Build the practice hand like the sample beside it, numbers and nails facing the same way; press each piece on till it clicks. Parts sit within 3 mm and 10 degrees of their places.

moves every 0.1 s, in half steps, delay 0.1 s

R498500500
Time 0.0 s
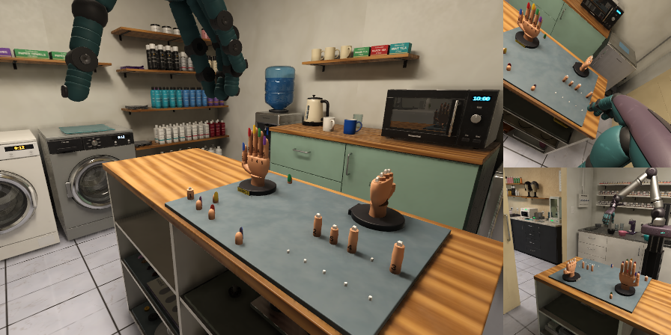C517 R479501309500600500577500564096t515488623i521606624m504606625r487607622l472604602e397393314

Rm500498500
Ri498500500m500481499r500489501l500498501
Ri496500500m500456485r500458494l502476507
Ri495500500m502444462r502436467l506446496
Rm502457456r503447447l507438468
Ri498500500m502480467r502475452l504460454
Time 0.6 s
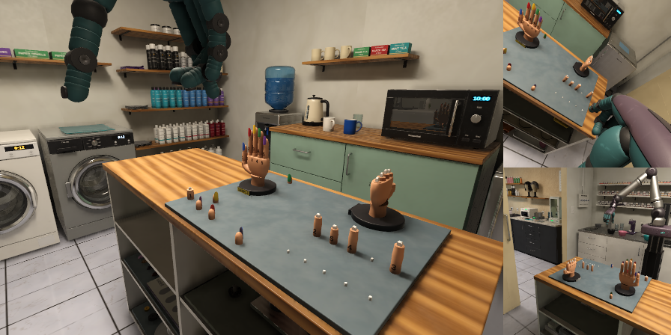C517 R479501309500600500577500564074t515488623i516605624m505548592r489544593l477552599e397393314

Rm501495486
Rm500499493l501500485
Rm500500495r500500498l501500497
Rl501500498 B503497500
B512489500
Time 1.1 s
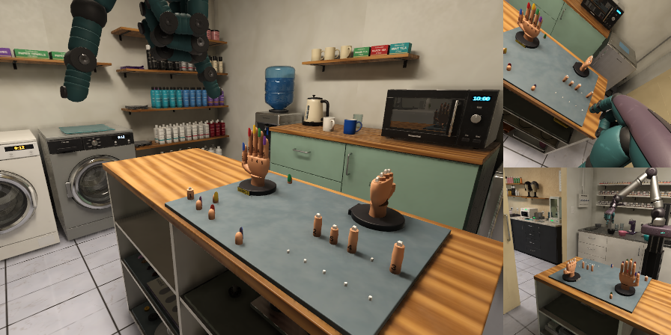C517 R479501309500600500577500564072t515488623i516605624m506543575r490540567l479539563e397393314

Rl500500498 B523478500
Rl500500498 B533468500
B539462500
B542460500
B540462500
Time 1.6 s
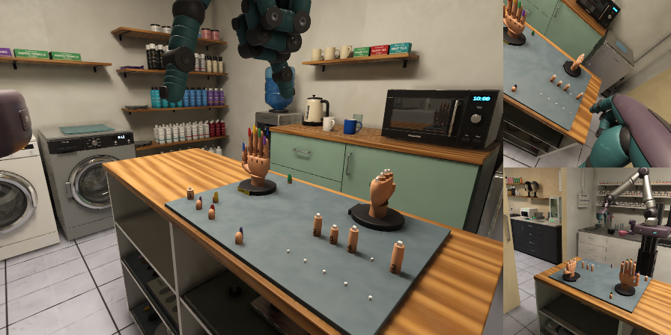C517 R500501307500600500577500564072t515488623i516605624m506543574r490540567l478539560e415393312

B534468500
B525476500
B515486500
hold
hold
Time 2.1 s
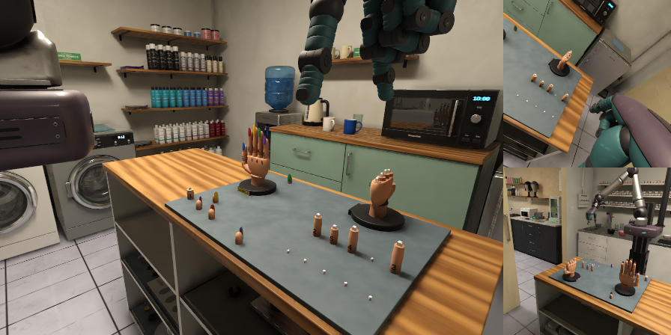C517 R521501306500600500577500564072t515488623i516605624m506543574r490540567l478539560e438393311

hold
hold
hold
hold
hold
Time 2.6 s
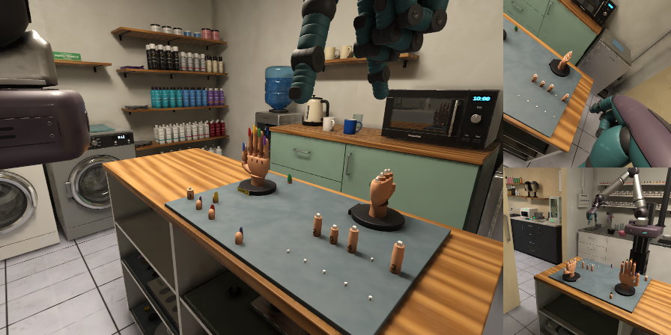C517 R520501306500600500577500564072t515488623i516605624m506543574r490540567l478539560e437393311

R498498500
hold
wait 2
R490500520500492500500t500509501i499491501
R477504543500484500500t500512501i499489501
R460516579500470500500t500513501i500487501
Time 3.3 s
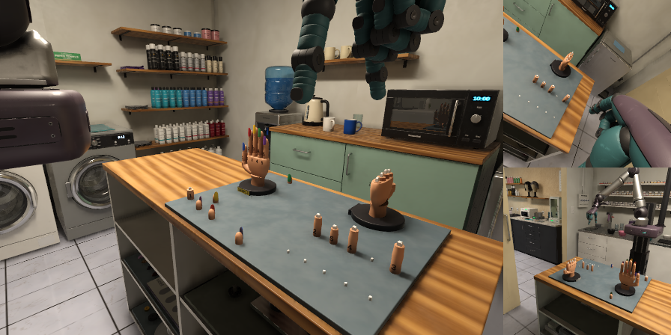C517 R518501309500600500574500567060t515495624i515597625m506543574r490540567l478539560e437393312

R446528606500460500500t500512500i500487500
R437536622500452500500t500513500i500487500
R436540624500452500500t500513500i500488500
R436542624500452500500t500512500i500487500
R436544624502452500500t500511500i500488500
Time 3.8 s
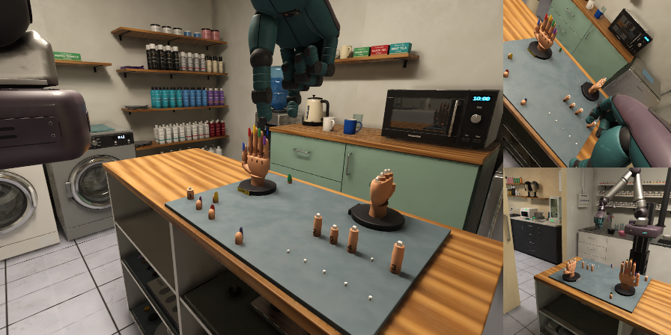C517 R505509335500600499547501588033t515514624i515579625m506543574r490540567l478539560e437392315

R436544624502450500500t500509500i500495500
R436544624502450500500t500503500i500499500
R436544624500452500500t501510498i502487497m500500499r500501498l501500498
R435546622500452500500t500502500i500497500m500500501r500500499l501500499
R435546622500452500500t501516496i502484496m500500499r500500499l500500499
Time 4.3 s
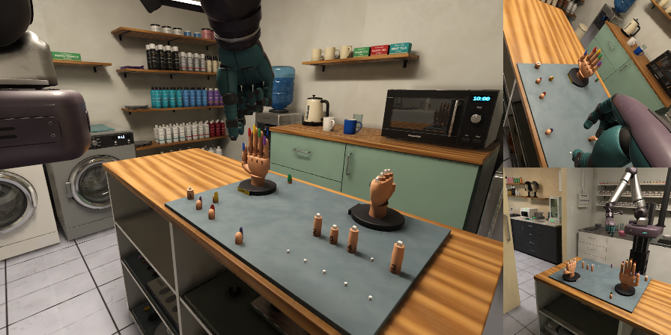C517 R491519363500600499510501599014t516526624i516565624m506543573r490540565l479539559e447395314

R437548622502452500500t500498501i499504501m500500501r500500501l500500501
R437548622502452500500i499505501
R437550622502452502500t499492502i498509502
R439550621500454500500
R439552619500454500500
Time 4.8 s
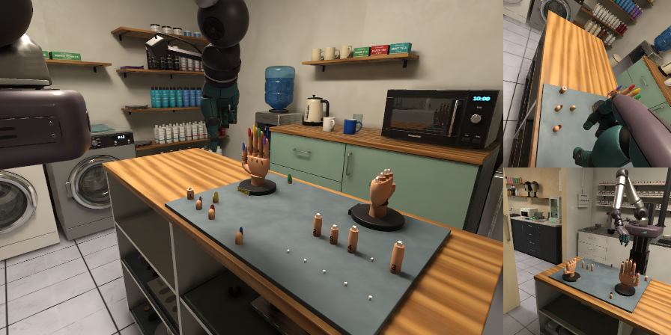C517 R478530389500600500476500597018t515524624i515570625m506543574r490540566l479539560e465403319

R437554620500454500500
R436556618502454500500
R438560617502454500500
R438564615502454500500
R441572609500456500500
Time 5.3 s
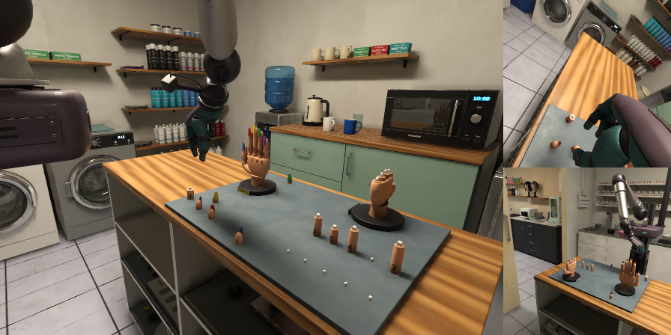C517 R463545419500600500440500580018t515523624i515570625m506543574r490540566l479539560e485420350

R445582600500460500500e513582636
R459586573502470500500e512584608
R474584544502482500500e516582574
R489566516
R497542505
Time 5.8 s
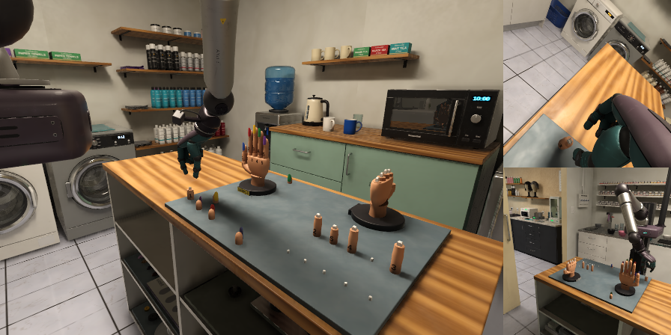C517 R454563435500600499424500565018t515523624i515570625m506543574r490540566l479539560e488438372

R500520498
hold
hold
hold
hold
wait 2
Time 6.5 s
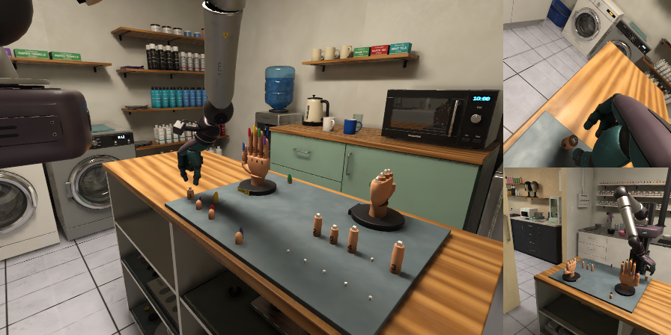C517 R454566435500600500424500565018t515523624i515570625m506543574r490540566l479539560e489440373

R501496496
hold
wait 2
R496510499
R493522497
R493534497
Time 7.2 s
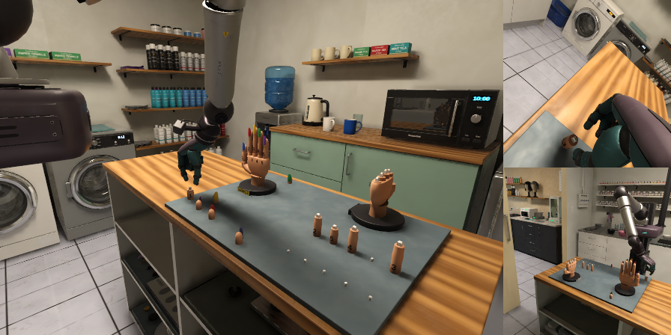C517 R455566434500600500424500565018t515523624i515570625m506543574r490540566l479539560e489440372

R497536496
R500532498
R500524498
R500512498
hold
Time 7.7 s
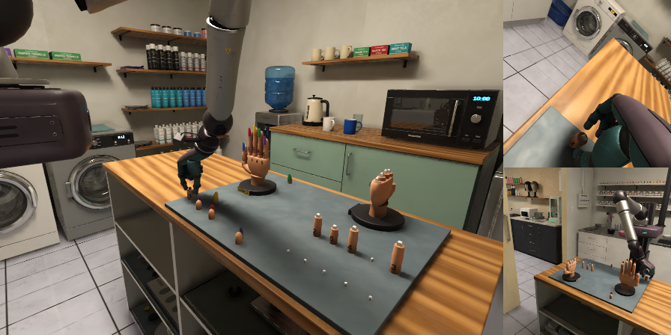C517 R454574434500600500424500565018t515523624i515570625m506543574r490540566l479539560e492448374

hold
hold
R500502498t500506500i500496500
R500504498
Rt500506500i500496500
Rt500505500i500496500
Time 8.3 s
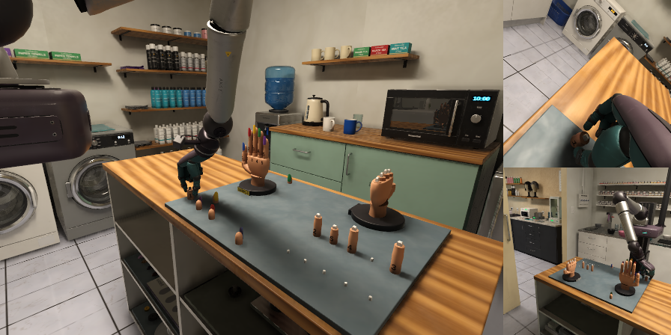C517 R454575434500600500424500565013t515527625i515568625m506543574r490540566l479539560e492449374

Rt500504500i500496500
Rt500504500i500496500
R500488498t500505500i500495500
R502474498t500503499i500497499
R515456495500508500500t500508497i501492497m500500498r500500498l500500498
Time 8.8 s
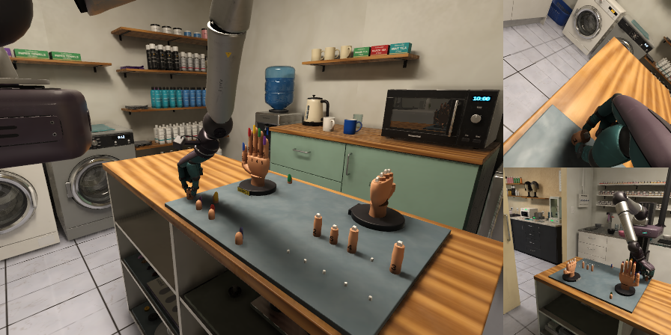C517 R454574434500600500424500565006t515532625i515564626m506543574r490540566l479539560e492448374

R535444491500520500500t501513495i502487495m500500497r500500497l501500497
R569442487500538500500i502488496
R598446482500554500500t502513496m500500497r500500497l501501497
R618454478500564500500i502488496m500500497r500500497
R624460477500568500500t501513496m500500497l501500498
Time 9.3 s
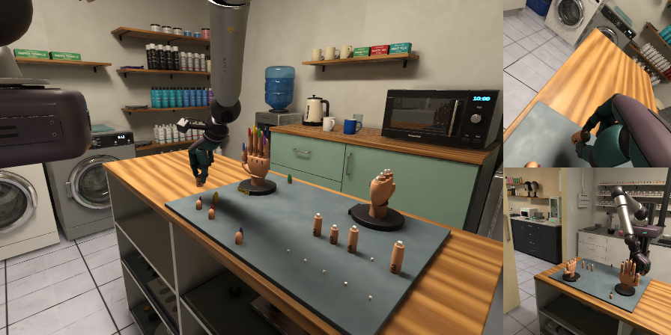C517 R467562432500600500443500582004t515534624i515562625m506543571r490540563l479540556e493437361

R624466479500570500500t501514496i502487496m500500497r500500497l500500498
R624468479500570498500m500500497l500500498
R624470479500570498500t502515495m500500497r500501497l500500498
R626470479500570498500i502486495m500500497r500501497l500501498
R626472479502570500500m500500497l500501498
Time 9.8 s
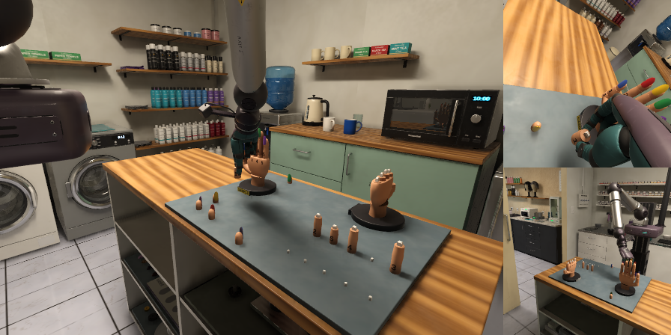C517 R493555428500600499489501599004t515534624i515562625m506544567r490540559l479540554e494432350

R626472479502570500500i503485495r500501498
R626474479500570498500t502515495m500501498r500501499l500501499
R624474479500570498500
R624476479500568498500t502517494i502483494r499502499
R624478479500568500500
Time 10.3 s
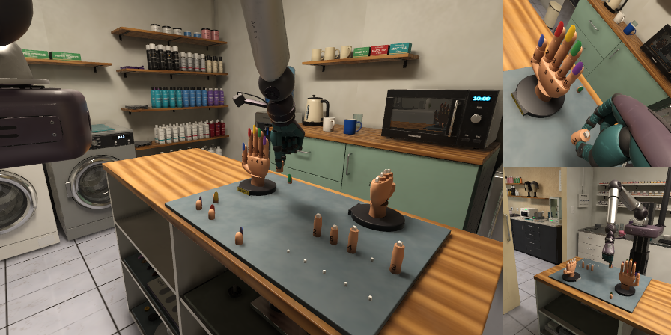C517 R525549423500600500549500587004t515534624i516562625m506545563r490542556l478541551e490427351

R618480480498566500500
R610480481500562498500
R607478484500560498500
R607480482500560498500e424554659
R611478485498562498500e432584651
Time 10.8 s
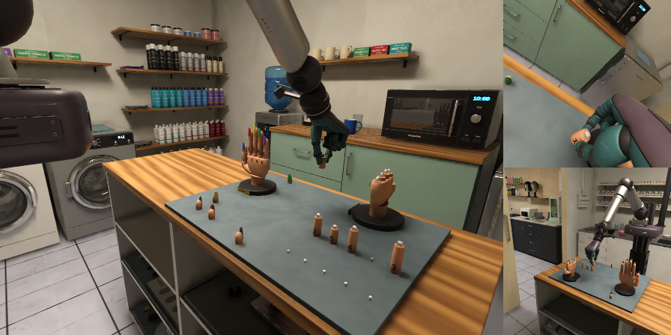C517 R552546418498600501585501553004t515534624i515562625m506545563r490543556l478542551e476429381

R615480483498564498500e451614629
R620480480498566498500
R622484479497568496500
R616492480498566498500
R599510484498558498500
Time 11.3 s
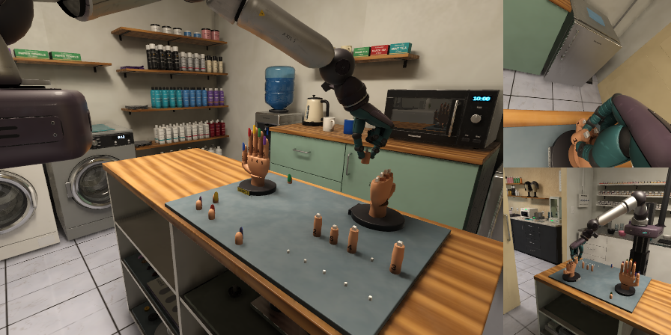C517 R579541415499600501600501505004t515534624i515562625m506545563r490543556l478542551e472458401

R572524484500544498500
R539530489500526498500
R513526494
R501514496
hold
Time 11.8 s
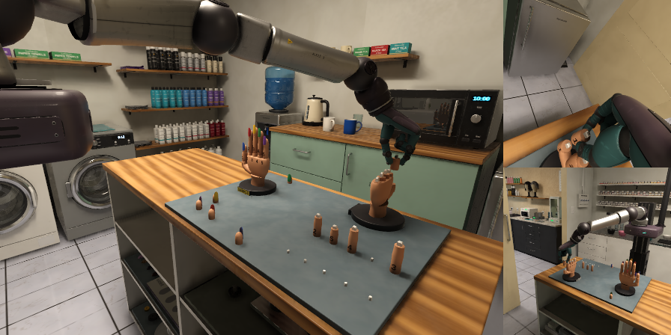C517 R592546413500600500598500479004t515534624i515562625m506545563r490543556l478542551e480473397

hold
R495514497502506500500
R491528496504510499500
R491530496
R493522495
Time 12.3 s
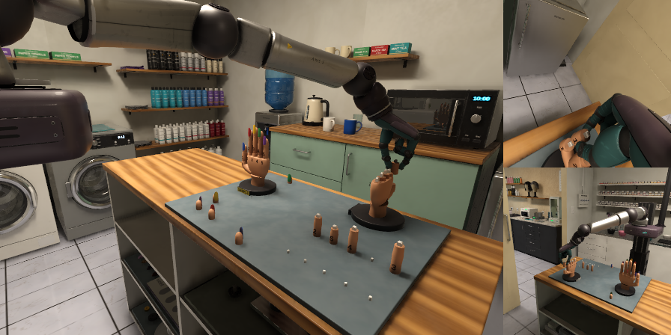C517 R591550413500600501597500476004t515534624i515562625m506545563r490543556l478542551e479475397

R497512496502502500500
R497510496
R500508498
R499508496
hold
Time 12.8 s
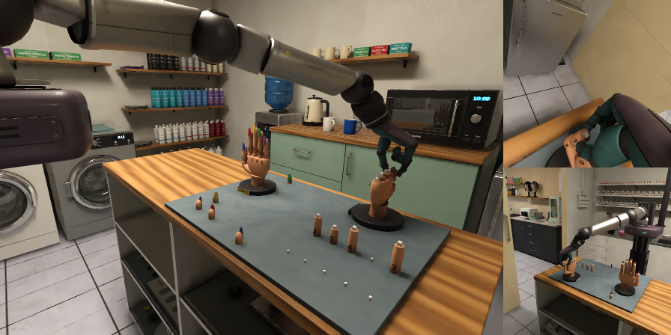C517 R591553412500600502597500474004t515534624i515562625m506545563r490543556l478542551e479477397

hold
hold
hold
R498498498
R498500498t503525489i504475490
R498504498t504532485i506469485
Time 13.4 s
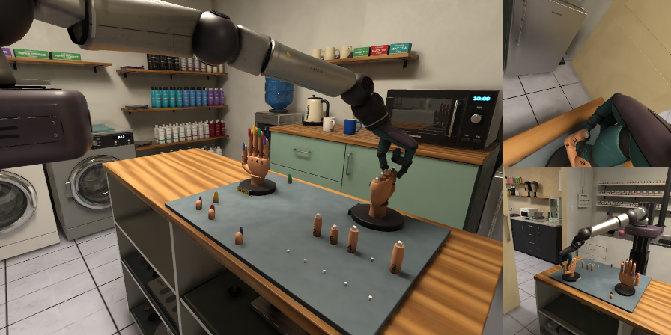C517 R591553412500600502597500474004t515534624i515562625m506545563r490543556l478542551e479477397

R498512498i503468484
R498522500t504532485
R497528494t507532485
R495534493t509532484i504469485
R494538491
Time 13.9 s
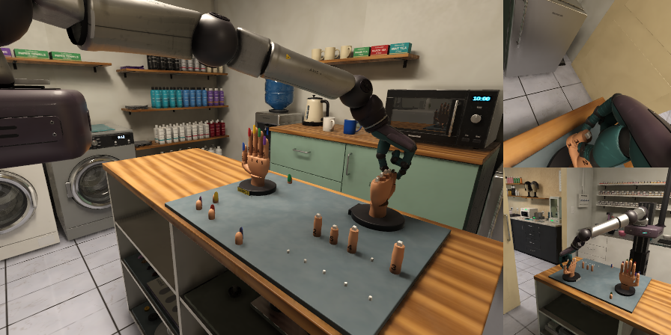C517 R591554413501600502597499475003t512535624i517562625m506545563r490543556l478542551e480478397

R494540491t507532485
R494540491
hold
R494528491
R496512491
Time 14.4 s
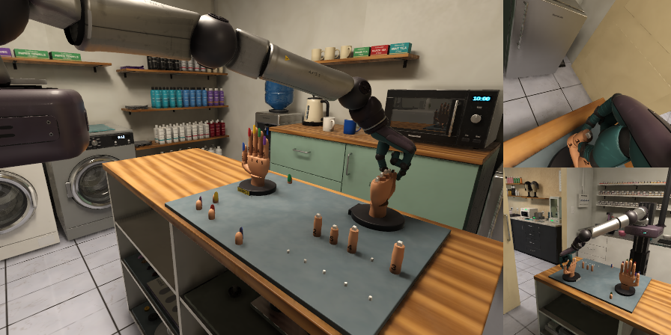C517 R591555413502600503597498475003t512535623i517562625m506545563r490543556l478542551e480479397

R497504493
R497504493
hold
hold
R495502493t503517494i502483494
R495500493t499500500i500499500
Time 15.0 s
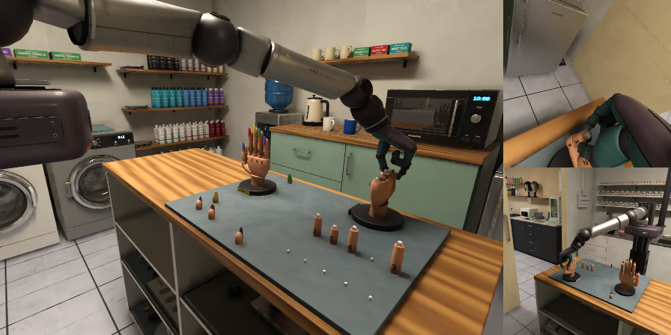C517 R591555413501600502597500475004t513535623i517562625m506545563r490543556l478542551e479478397

R497496493t500498500i500502500
R495490493t500496500i500504500
R492470491t501492500i500506500m500499503r500499502l500500502
R486448490500506500500t502491500i499506500m500499506r501497503l500499504e481472516
R456436480500520500500t502493501i499504500m500500507r500499505l500499503e452460539
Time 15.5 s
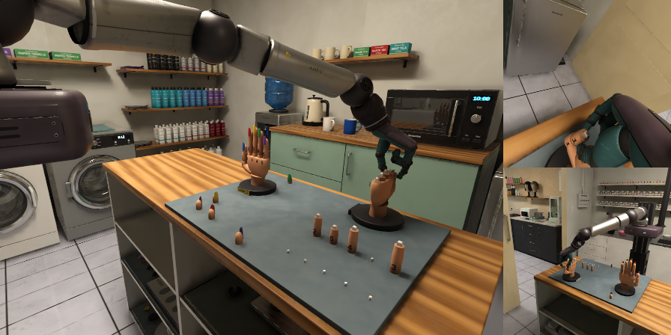C517 R590552412500600502597500474012t513529624i517568625m506544564r490542557l478542552e478474399

R419438468498538500500t502498501i499500500m500500506r500499503l501498505e418460560
R386454458498552500500m500500505r500500502l501500503e395464568
R373474452498558500500r500501504e392482563
R368494447498560500500r500501504l500500502e394498554
R368504447498562500500m500500502e399510545
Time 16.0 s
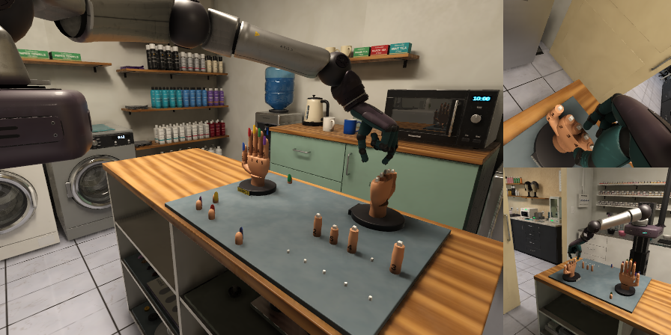C517 R572542405501600502586500448017t515525625i515569625m506543572r490541562l478540557e461467410

R368512447498562502500r500500502e409520537
R368518447498562502500r500499501
R370520445498562502500l501499501
R370524445498562502500r500499501
R370524447498560502500e429514513
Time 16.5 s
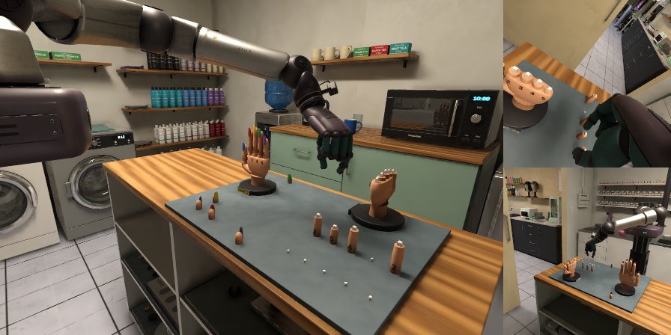C517 R543544394501600501552500415017t515525625i515569625m506543574r490541565l478540559e439470418

R370528447498560502500e433518510
R370532447498560502500e440516507
R372534447500560502500e446514506
R374542448500560502500
R379548449498558502500
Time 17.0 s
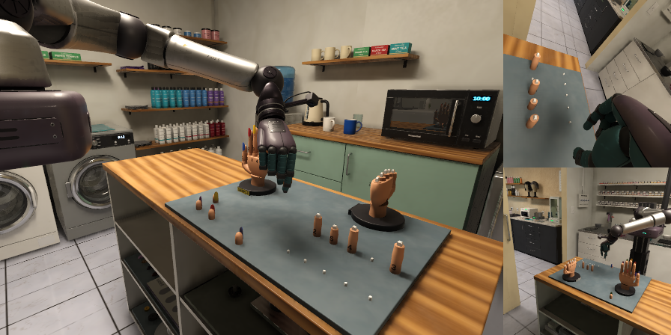C517 R511552382501600501504500400017t515525625i515569625m506543574r490540566l479539560e422473421

R401560459498546502500
R431562470500534502500
R462552483e498528500
R484538491
R495520495500502500500
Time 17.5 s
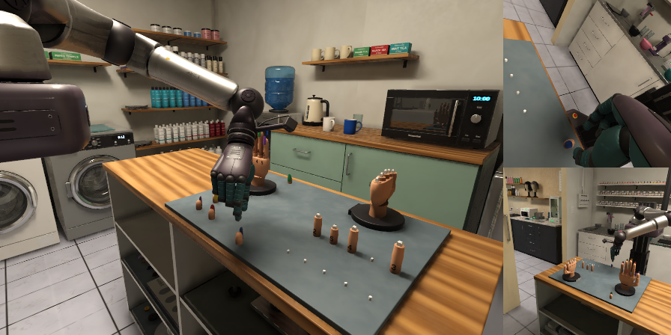C517 R494563375500600500475500403017t515525625i515569625m506543574r490540566l479539560e419476421

hold
hold
R502500498
hold
R500502498
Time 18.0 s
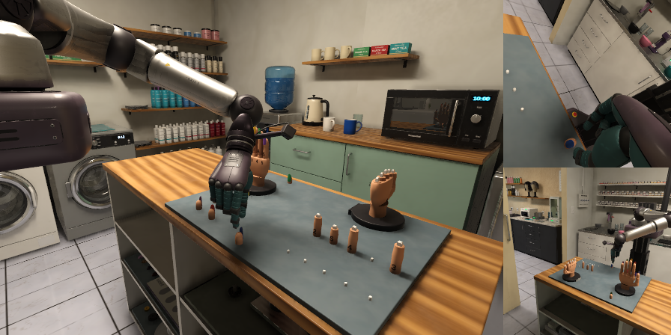C517 R493566375500600500475500403017t515525625i515569625m506543574r490540566l479539560e419478421

R497512496
R497526496
R497538496
R500544498
R500538498
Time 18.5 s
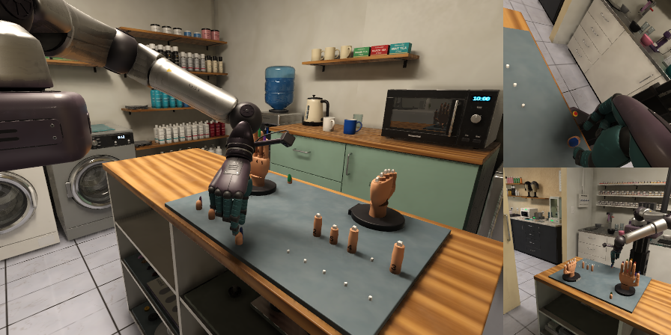C517 R493571375500600500475500403017t515525625i515569625m506543574r490540566l479539560e419480421

R500528498
R500516498
R499506496
hold
hold
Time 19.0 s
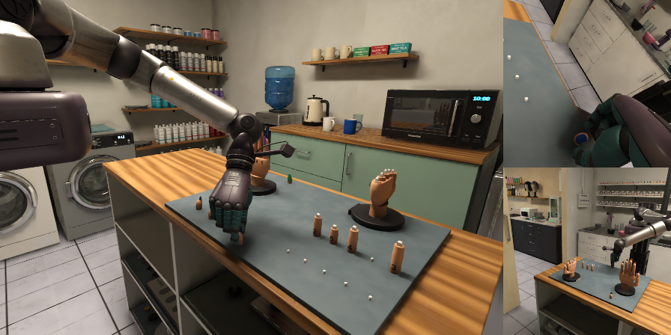C517 R493576375500600500475500403017t515525625i515569625m506543574r490540566l479539560e421484421

hold
R500502498t500506500i500496500
R500504498
Rt500506500i500496500
Rt500505500i500496500
Rt500505500i500496500
Rt500505500i500496500
